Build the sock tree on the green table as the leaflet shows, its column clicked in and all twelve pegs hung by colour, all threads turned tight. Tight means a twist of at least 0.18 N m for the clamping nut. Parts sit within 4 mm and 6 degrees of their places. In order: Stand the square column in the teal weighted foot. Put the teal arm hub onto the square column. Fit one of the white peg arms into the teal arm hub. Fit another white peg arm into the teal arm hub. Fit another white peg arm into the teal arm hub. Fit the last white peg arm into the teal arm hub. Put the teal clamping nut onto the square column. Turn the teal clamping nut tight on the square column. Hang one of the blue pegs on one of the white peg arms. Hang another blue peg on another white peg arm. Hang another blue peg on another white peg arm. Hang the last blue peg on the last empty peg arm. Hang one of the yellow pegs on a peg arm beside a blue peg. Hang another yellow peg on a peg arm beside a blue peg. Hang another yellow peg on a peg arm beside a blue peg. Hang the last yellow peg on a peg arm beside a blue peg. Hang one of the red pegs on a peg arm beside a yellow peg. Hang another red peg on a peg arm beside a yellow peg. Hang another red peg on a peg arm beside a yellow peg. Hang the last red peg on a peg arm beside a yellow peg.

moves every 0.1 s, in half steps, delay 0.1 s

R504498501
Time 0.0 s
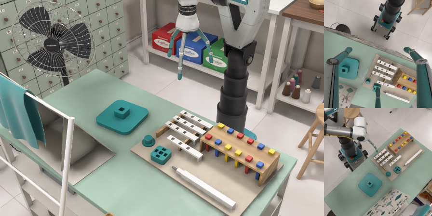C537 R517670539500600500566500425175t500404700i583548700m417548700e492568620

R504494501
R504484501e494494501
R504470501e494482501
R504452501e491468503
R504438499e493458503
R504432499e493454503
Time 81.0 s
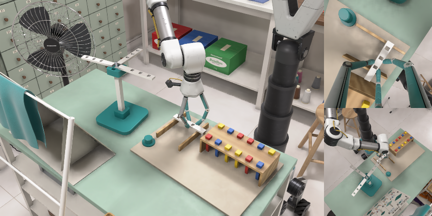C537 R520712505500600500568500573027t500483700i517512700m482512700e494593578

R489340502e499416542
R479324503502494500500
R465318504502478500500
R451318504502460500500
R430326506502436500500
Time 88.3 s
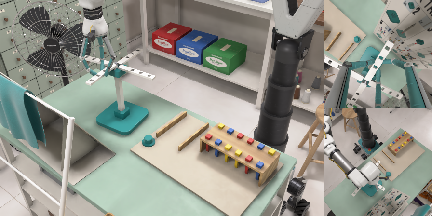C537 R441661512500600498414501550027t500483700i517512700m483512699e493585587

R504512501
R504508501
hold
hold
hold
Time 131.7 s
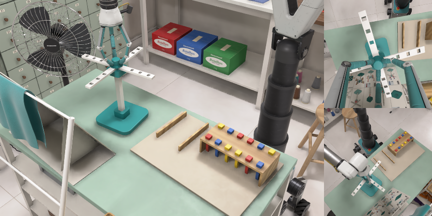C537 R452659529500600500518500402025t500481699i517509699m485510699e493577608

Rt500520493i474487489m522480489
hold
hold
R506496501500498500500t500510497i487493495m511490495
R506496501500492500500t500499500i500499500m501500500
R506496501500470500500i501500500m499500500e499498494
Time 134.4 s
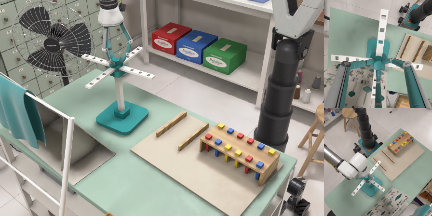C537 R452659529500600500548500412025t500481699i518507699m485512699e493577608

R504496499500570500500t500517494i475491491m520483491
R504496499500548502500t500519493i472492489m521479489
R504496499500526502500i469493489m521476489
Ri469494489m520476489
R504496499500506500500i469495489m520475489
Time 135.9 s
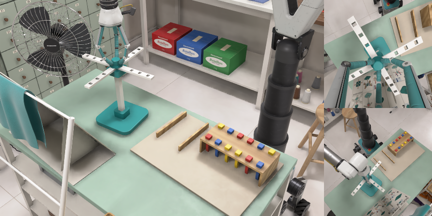C537 R452659529500600500492500400024t500482698i517506699m485512699e493576608

hold
Rt501519494i466501488m518471488
hold
hold
R502496500502498500500t500510497i485497495m511488495
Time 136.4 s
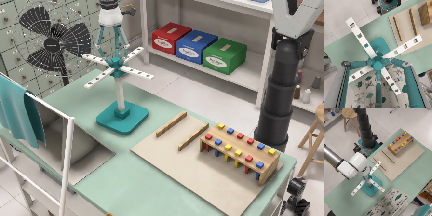C537 R452659529500600500491500400024t500482698i516507699m485512699e493576608

R502496500502492500500t500500499i500499500m501500500
R502494500500482500500t500499500i501500500m499500500
R504490499500476500500t500499500i501501500m498500500
R506470499500480500500t500499500i501502500m498500500
R515450492500482502500t500498500i501502500m498501500
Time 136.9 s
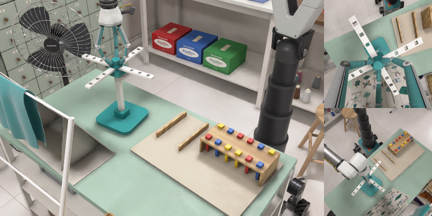C537 R452658529500600500501500400030t500479699i520508699m483513700e493576608

R550450468500470502500t500495500i503504500m495501500
R591468440500450502500t500495501i503504500
R623492419502430500500t500497501i502504500m497500500
R639510408502416500500m499499500e501492447
R644516405500406498500e502494441
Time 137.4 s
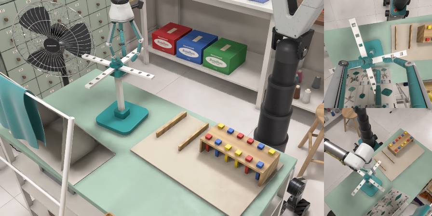C537 R467653518499600500533500406039t500474700i522513699m478514700e494573603

R646518405500400498500
R644518407500398498500
R639520408500396500500
R637520410500396500500
R635520411498396500500
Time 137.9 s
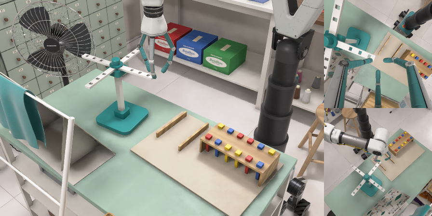C537 R493657500500600501585501447039t500474700i522513699m478513700e495572588

R635518411498396500500
R634518413500396500500
R635524411500398500500e527516397
R635534411500398500500e534518392
R632556413500400498500
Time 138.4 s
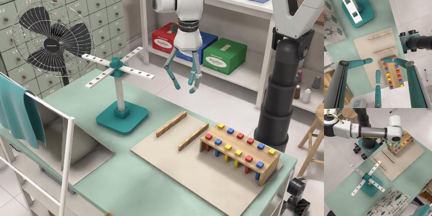C537 R518662483499600500599501513039t500474700i522513699m478513700e500575568

R625578418500400498500
R607608431500406498500
R584630445498414500500
R559636465498438500500
R536630480498460500500
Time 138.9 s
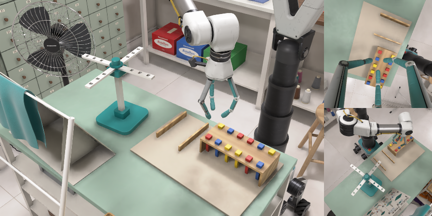C537 R538682470500600501574499567039t500474700i522513699m478513700e507587550

R520606491
R511582496
R506550499
hold
hold
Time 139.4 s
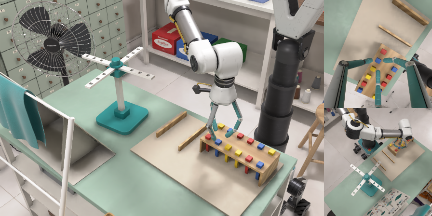C537 R540698469500600501568499573039t500474700i522513699m478513700e508596546

hold
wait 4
R502498498
hold
hold
R502500500
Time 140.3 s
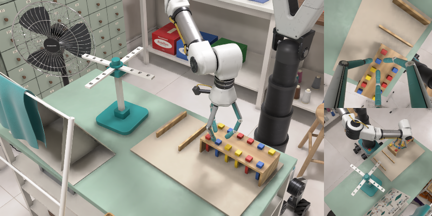C537 R540698468500600500568500573039t500474700i522513699m478513700e508596546

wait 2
R502522500t500505500i496498500m505497500
R504542499
R504548501t500506500i496498500m505497500
R504536499500500502500t500505500i496498500m505497500
Rt500505500i496498500m505497500
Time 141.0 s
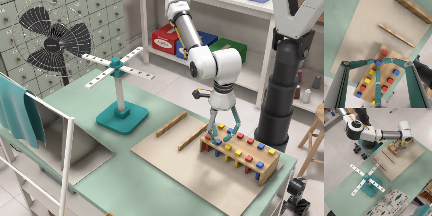C537 R540704468500600501568499573028t500480700i518511699m483510700e509600546

Rt500505500i496498500m505497500
Rt500505500i496498500m505497500
Rt500505500i500499500m501499500
Rt500501499i498499499m503499499
Rt500505497i492496497m509495496
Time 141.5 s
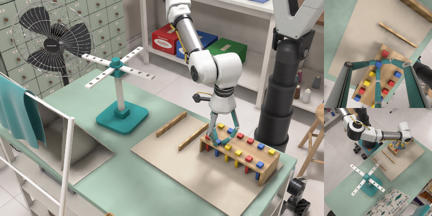C537 R540705468500600500568500573018t500487700i516509700m487508700e509600545

Rt500509496i485492495m515492494
R502494500t500512496i483491494m517490493
R502470500
R502438500m517491493
R502398500t500510497i484492494
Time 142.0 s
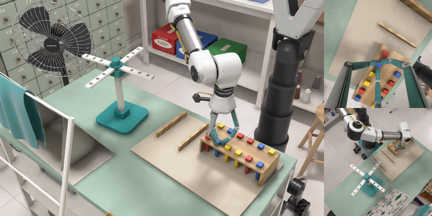C537 R540704468500600500568500573014t500489698i514508699m488506699e509599546

R502370502m517492493e491428515
R492352509500498500500e487416526
R474350520
R442364543500496500500
R410382566500494498500
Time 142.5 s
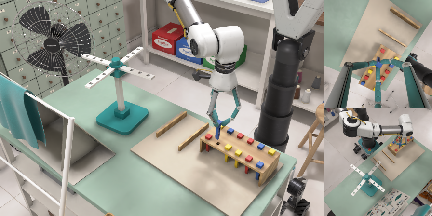C537 R537679470499600500568501574014t500489698i514508699m488506699e506584552

R384398584502492498500
R373406590502490498500i483493494
R369410593502490500500
R371410592502490500500
R371408592500490500500e477468614
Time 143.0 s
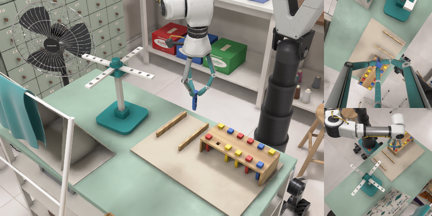C537 R515660486500600500563500577014t500489698i514508699m488506699e497576575

R369408591500490500500
R369408593502490500500t500509497m518493493
R369410593502490500500
R369410593502490500500
R371418592500490502500
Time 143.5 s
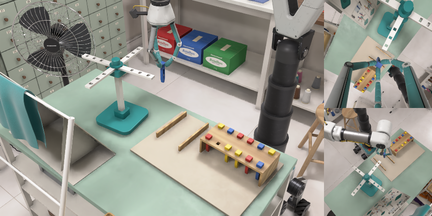C537 R489643503500600500558500581014t500489698i514508699m488507699e495571594

R380456585500492502500
R396498576500492502500
R428536553
R459550530i482493493
R484542511e496516510
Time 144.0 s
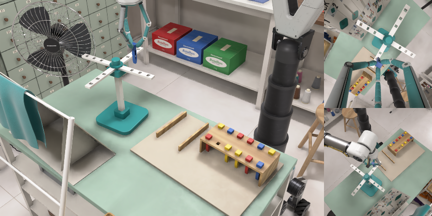C537 R468639518500600499554500584014t500489698i514508699m488507699e494574604

R499528504
hold
hold
hold
Rt500508498m518494494
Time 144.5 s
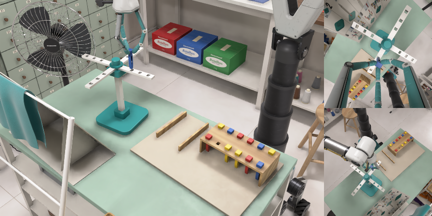C537 R466644519500600500554500584014t500489698i514508699m488507699e494575604

hold
hold
R504500501m519493493
R506504501
R506514501
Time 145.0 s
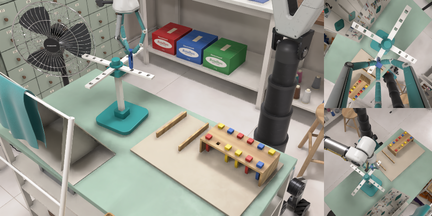C537 R466644519500600500554500584014t500489699i514508699m488507699e494575604

R506520501
R504518499
hold
hold
hold
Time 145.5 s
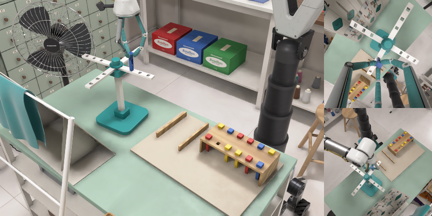C537 R467647519500600500554500584014t500489699i514508699m488507699e493576605

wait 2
R504522501i482494494m519494493
R502548498
R502574498
R500580498
R502560498
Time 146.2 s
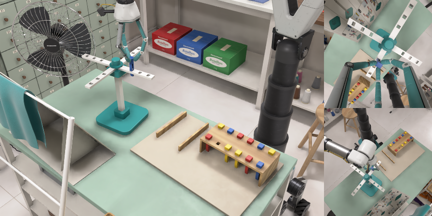C537 R466655519500600500554500584015t500489699i514509699m488508699e493580604

R504534499
hold
hold
hold
Rt500505498i486495495m514495495
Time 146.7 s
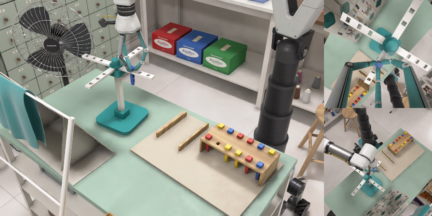C537 R466661519500600500554500584015t500489699i514509699m488508699e492582604

R502496500t500502500i495498499m505498499
Rt500499500i501500500m499500500
R502494500t500499500i501501500m499501500
R504492501t500498500i501501500m499501500
R504486499t500498500i502501500m499501500
R509464497t500493500i505503500m495503500
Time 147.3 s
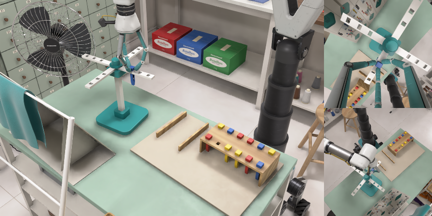C537 R466660519500600500554500584020t500487699i516510700m486509700e492582604

R517446493t500489500i508505500m491505499
R557452477500502500500t500490501i506503500e504476490
R598478460502506500500i502501500m496502500e504480478
R635510446502508500500t500498500e502490466
R653534436502508500500t500499500i499499500e500502451
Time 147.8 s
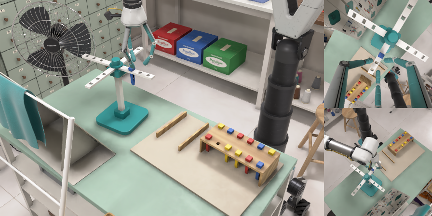C537 R477655514500600500555500583039t500475700i523514700m477513700e493578601

R659546436500508500500e501506445
R661552434500508498500
R661554434500510498500
R663554434500510498500
R663556434498510500500
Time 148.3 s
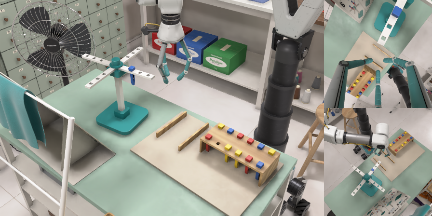C537 R507665501500600501560500580039t500474700i522513700m478513700e494579587

R663556434498510500500
R661554436498510500500e527518391
R661556436500510498500e533518386
R655568437500510498500e540524385
R643582443500508500500
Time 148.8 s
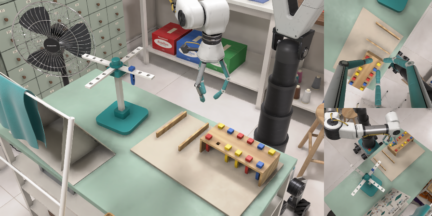C537 R537676488500600501565500576039t500474700i522513700m478513700e499582565

R611600456498508500500
R576608470
R543598485
R521580493
R508550499
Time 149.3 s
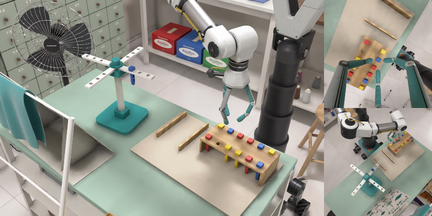C537 R552695482500600500568500573039t500474700i522513700m478513700e505592551

hold
hold
hold
hold
R504522501t500503500i497498500m503498500
R504544501t500506500i495497500m505497500
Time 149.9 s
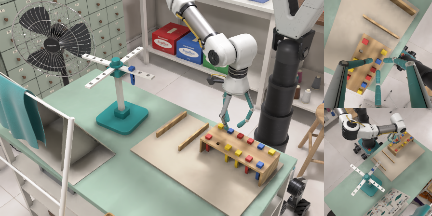C537 R552698482500600500568500573039t500474700i522513700m478513700e505594551

R504550501502500500500
R502538498t500506500i495497500m505497500
Rt500506500i495497500m505497500
Rt500506500m505497500
Rt500506500i495497500m505497500
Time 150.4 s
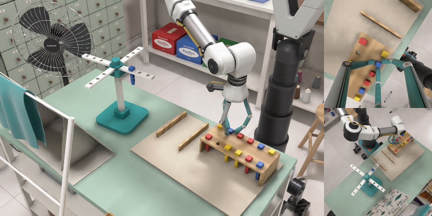C537 R552706482500600501568500573020t500484700i515508700m485509700e506598549

Rt500506500i499500500m501500500
Rt500503498i496498498m504498498
Rt500507497i490494496m511494496
R504500501t500510495i483490493m517490493
R504494501t500511496m517490493
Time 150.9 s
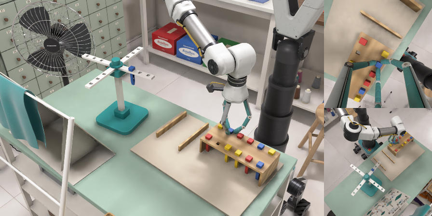C537 R552706482500600500568500573016t500488699i514507699m487508699e506599549

R504470501i483492494m516491494
R504438501
R504398501
R502370500m517492494
R500350500e492414525
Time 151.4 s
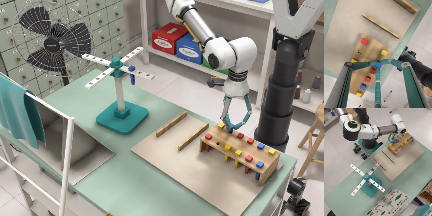C537 R553696482500600500568500573014t500489698i513507699m487507699e505592551

R493340505500498500500
R467342517
R435356534500496500500
R396382551502496500500
R369410565502494500500t500509497i483493493
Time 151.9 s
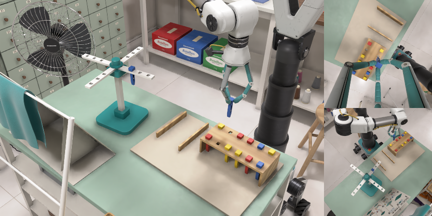C537 R547668485500600500567500574014t500489698i513507699m487507699e501577562

R354430575502494500500
R347440578500492500500
R345444577500492500500e473492625
R345446577500492500500
R343446575502492500500
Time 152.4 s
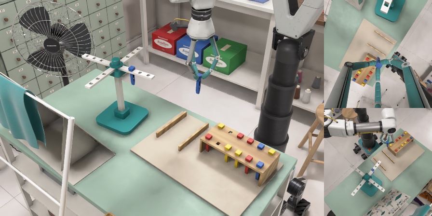C537 R518654499500600500564500577014t500489698i513507699m487507699e495574587

R345448577502492500500m518493493
R343446577502492502500
R343446577500494502500
R343446577500494502500e501496565
R345446577500494502500i482494493
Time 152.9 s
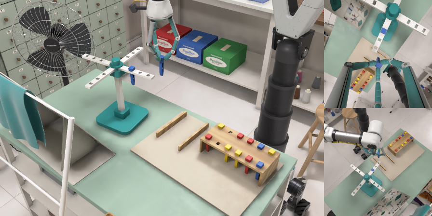C537 R487645514501600500560500580014t500489698i513507699m487507699e494574604

R345446577502492502500
R345446577502492502500
R345446577502492502500
R347454576
R360490570500494502500
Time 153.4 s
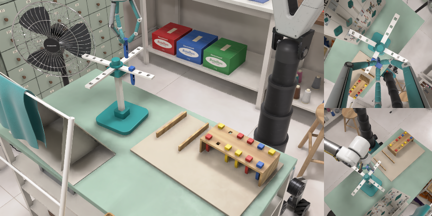C537 R456635528501600500556500583014t500489698i513507699m487507699e494573608

R383532559
R422560542
R458564523
R486546510
R499528504
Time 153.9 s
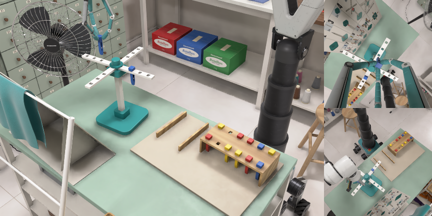C537 R437641538501600500554500584014t500489698i513507699m487507699e493578607

hold
hold
Rt500508498i482494494m518494493
R504498499
hold
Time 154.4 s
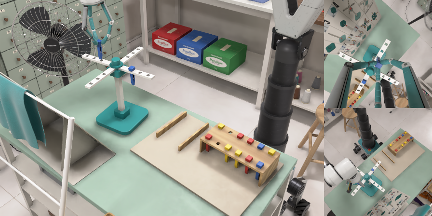C537 R437644538500600500554500584014t500489698i513508699m487508699e493579608

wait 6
R506498501
R506502501
R506512501
R504520501
R504518501
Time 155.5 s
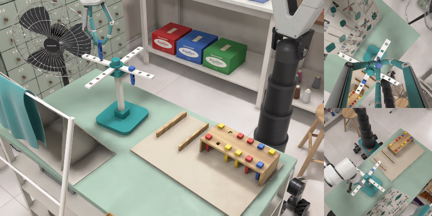C537 R437645538500600500554500584014t500490699i513508699m487508699e493579608

hold
hold
hold
hold
R504522499t500506498m519494493e499504496
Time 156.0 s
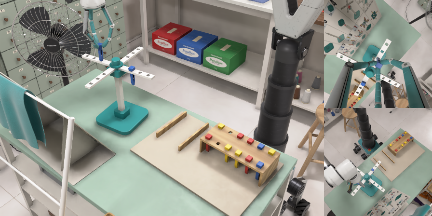C537 R437647538500600500554500584014t500490699i513508699m487508699e493580609

R503548496e498516498
R503572496
R503578496
R504562499
hold
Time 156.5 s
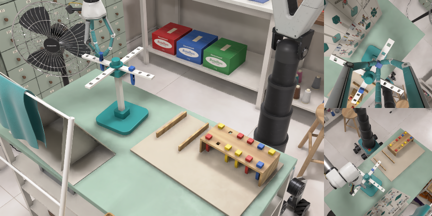C537 R437659537500600500554500584014t500489699i513508699m488508699e492584608

hold
hold
Ri481494493
hold
Rt500504499i485496495m514495495
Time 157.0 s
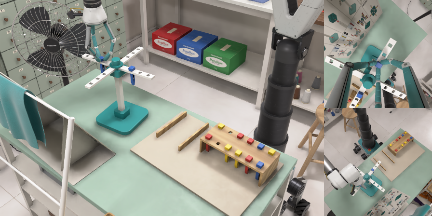C537 R437661538500600500554500584014t500489699i513508699m488508699e492585609

R504496501t500501500i495499499m505498499
R504494501t500499500i501500500m499500500
Rt500499500i501501500m499501500
Rt500498500i501501500m499501500
R504492499t500498500i502501500m499501500
